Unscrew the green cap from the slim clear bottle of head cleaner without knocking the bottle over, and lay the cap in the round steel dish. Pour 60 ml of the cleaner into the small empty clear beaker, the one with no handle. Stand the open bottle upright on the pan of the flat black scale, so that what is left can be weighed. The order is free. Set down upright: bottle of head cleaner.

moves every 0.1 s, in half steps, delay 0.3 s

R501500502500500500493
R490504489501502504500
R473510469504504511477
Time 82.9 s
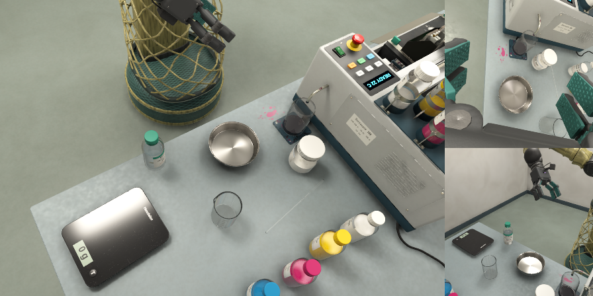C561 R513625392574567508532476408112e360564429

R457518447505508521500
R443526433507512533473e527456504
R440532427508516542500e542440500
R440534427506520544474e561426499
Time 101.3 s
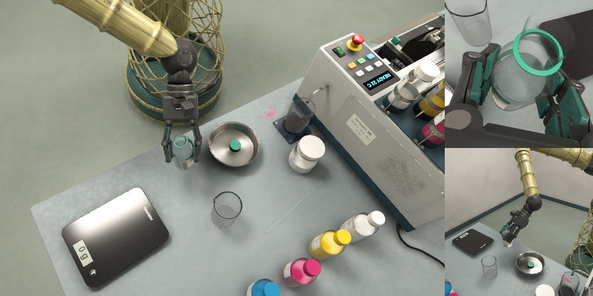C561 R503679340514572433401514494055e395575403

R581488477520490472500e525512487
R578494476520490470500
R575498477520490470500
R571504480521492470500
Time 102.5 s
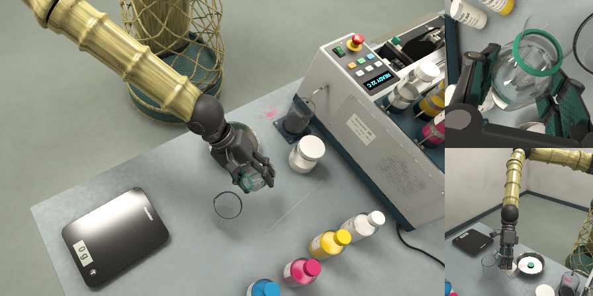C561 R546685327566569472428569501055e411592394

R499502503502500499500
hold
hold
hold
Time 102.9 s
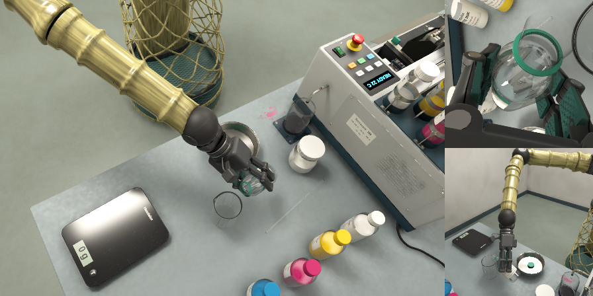C561 R546687327569568474430572503055e410598394

hold
R501496502
hold
R501496502
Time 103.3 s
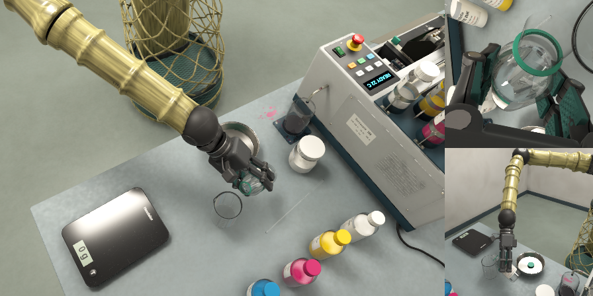C561 R546687327569568474430572503055e409598394

hold
hold
R495506504508500491500
R491512503516500484500
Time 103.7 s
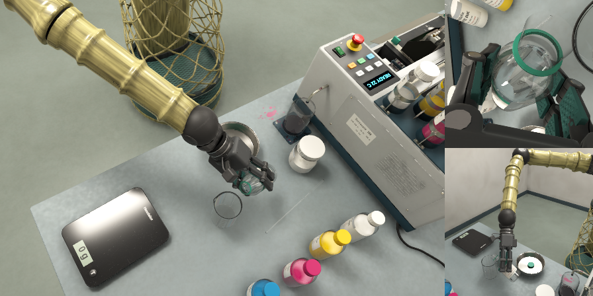C561 R546686327569568474430572503055e409598394

R492508501518500479500
R496494499516500480500
R501488502516500480500
R501486504517500482500
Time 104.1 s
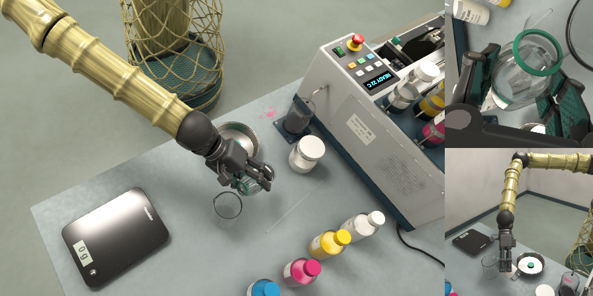C561 R544688327575563480437577510055e404609394

R501492502516500484500
R500494500512500485500
R501492502509500489500
R501490502509500490500
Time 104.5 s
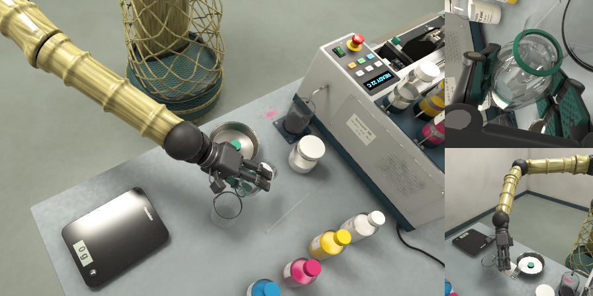C561 R544686328583555487448583520055e399621396

R501492502508500491500
R500494500508500491500
R500492500506500492500
R501494502504500494500
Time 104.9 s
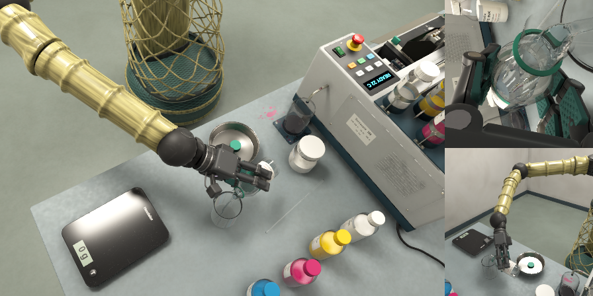C561 R544685328587548491455585527055e398626397

R501494502504500494500
R501496502504500494500
R500494500504500494500
R500494500
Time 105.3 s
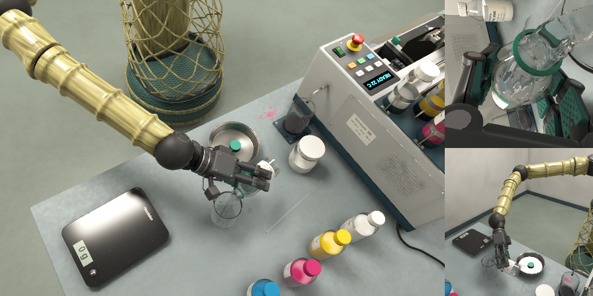C561 R544684328589545493459586530055e397630398

R501496502503500497500
R501496504
hold
hold
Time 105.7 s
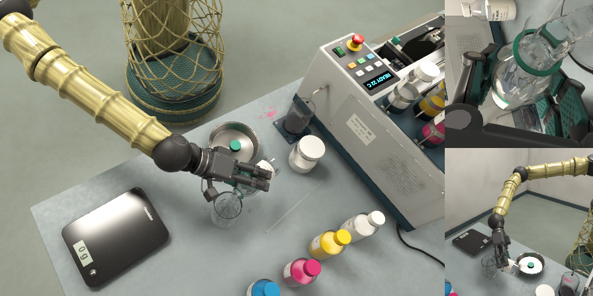C561 R544684327591542494462587533055e397632398

hold
hold
R501502502496500506500
R501506502489500512500
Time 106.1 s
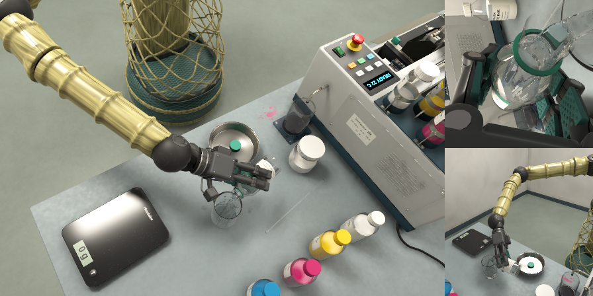C561 R544683328591542494462587533055e397632398

R503508501485500518500
R503510501480500522500
R501510502478500522500
R499508503480500522500
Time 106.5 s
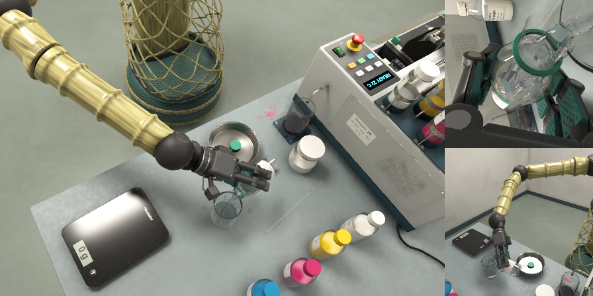C561 R544685328587548491455585526055e398627397

R500508500480500522500
R500508500480500523500e527430493
R500506500480500523500e537426492
R498504501480500522500
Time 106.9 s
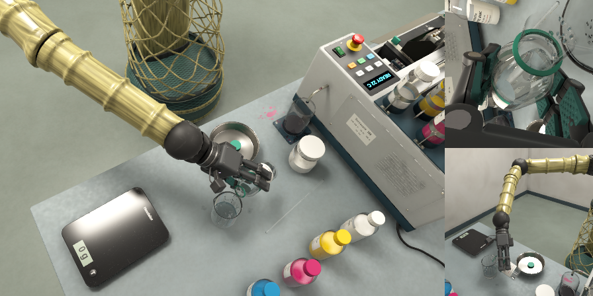C561 R544688328578560482442580513055e402614395

R498500501487500513500
hold
hold
hold
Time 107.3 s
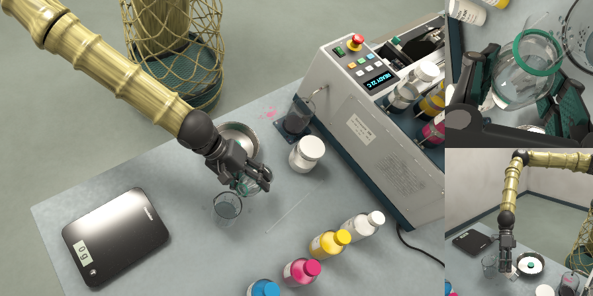C561 R544689327569567474431572502055e408599394

hold
hold
R503498503
R503498503
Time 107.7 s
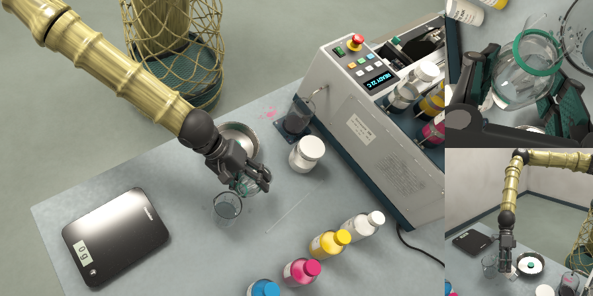C561 R544689327569567474431572502055e408599394

hold
hold
hold
hold
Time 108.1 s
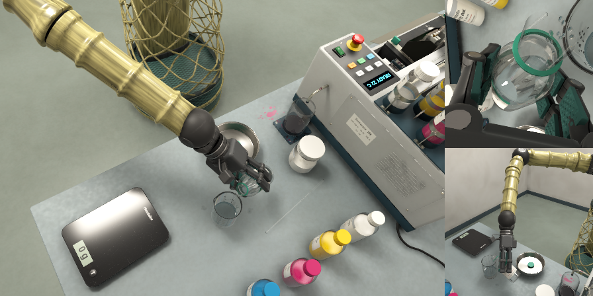C561 R544689327569567474431572503055e409599394

R500480500496500506500
R498460501489500512500
R496438501485500518500e523410511
R489426498482502521500e520406516
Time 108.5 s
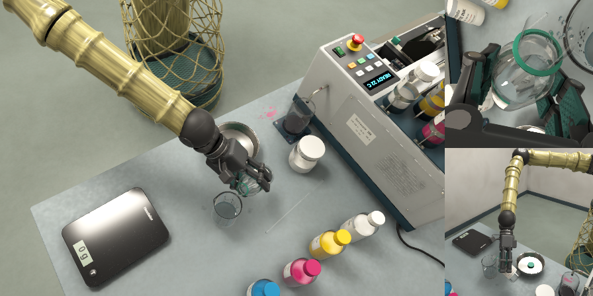C561 R544688327568568473430571502055e409597394

R476416491479502524500e511408521
R463412485475502527500e500416525
R445418481476502529500e486428528
R427432476478504529500e474442528
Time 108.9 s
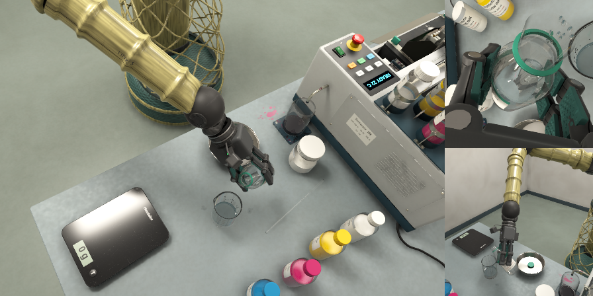C561 R541673326558573463420560493055e413577398

R411454469477504527500e464460525
R403476463479504526500e461474522
R401496464480506523500e461488517
R401508464480506523500e462498513
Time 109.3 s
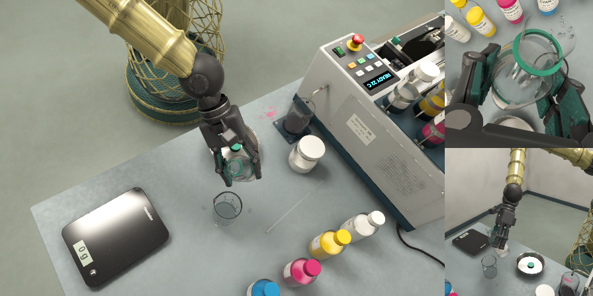C561 R526658321541575449409540485055e407564403

R400520466480506523500e463508508
R402530466482504521500e464516506
R404538467483504518500e463524504
R409542467485506518500e465530501
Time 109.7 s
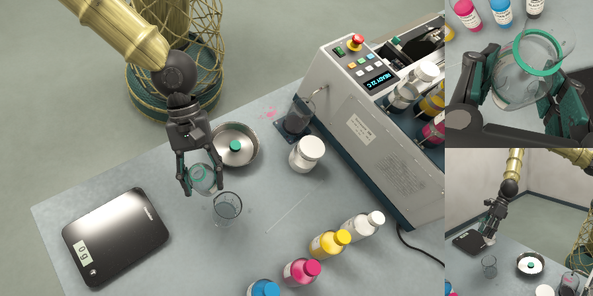C561 R505660313526573437404521484055e399563406

R409546469486506515500e468534500
R414552470486504515500e468538500
R419554472489504512500e468542498
R426554474494504506500
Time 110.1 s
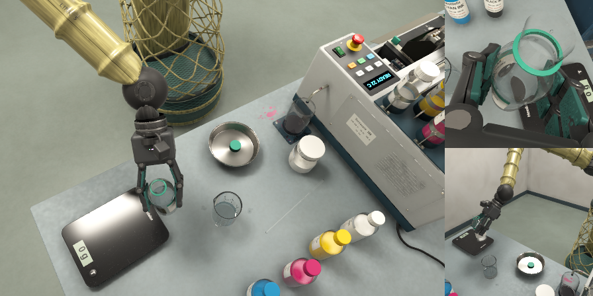C561 R484669306515568428401507486055e391569407

R441554482
R460550488
R481538494
R496530499
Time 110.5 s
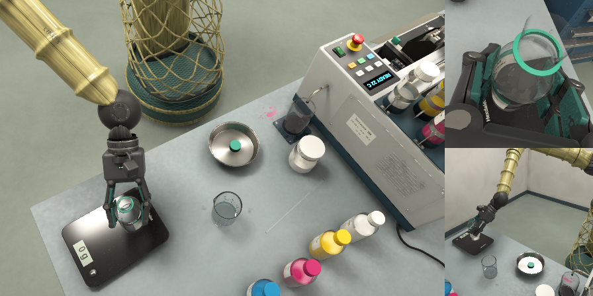C561 R468682300510565424401500488055e385578407

R501520504
R501514504
R501506502
hold
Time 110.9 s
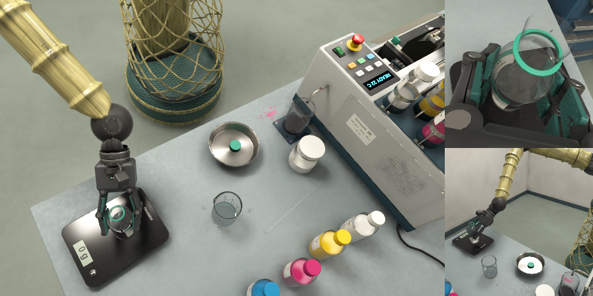C561 R465690299510564424401500488055e385582405

hold
R500498500500502500533
R501494502
R501478515e482496510
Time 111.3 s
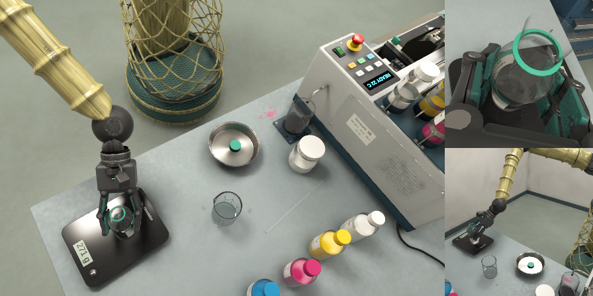C561 R465690299509564424401500488055e385582405

R497458528
R495440542
R495426548
R494420553e450474538
